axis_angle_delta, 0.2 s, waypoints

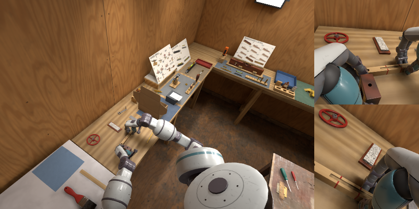R 430 -658 23, 3 0 -100, 87 -50 2, 14, tips 21 40 153, 29 74 155, 6 75 154. L 446 -488 35, -32 -55 -77, -86 51 0, 50, tips 21 -22 153, 30 -92 155, 6 -93 154. Base. Camera 370 128 1191, -11 -69 -72, -99 5 11

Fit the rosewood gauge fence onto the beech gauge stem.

right position: 0.0 0.0 1.3; rotation: -1.00 -0.03 0.07 0.1; gripper: 0.0; thumb: 0.4 3.3 -1.4; index: 0.0 -2.2 -0.9; middle: 0.0 -0.9 -0.4
left position: 0.0 0.0 0.9; rotation: 0.58 0.70 0.41 0.1; gripper: 3.5; thumb: 0.3 -3.5 -0.9; index: -0.1 2.4 -0.6; middle: 0.0 1.3 -0.4
base: 0.0 0.0 0.0
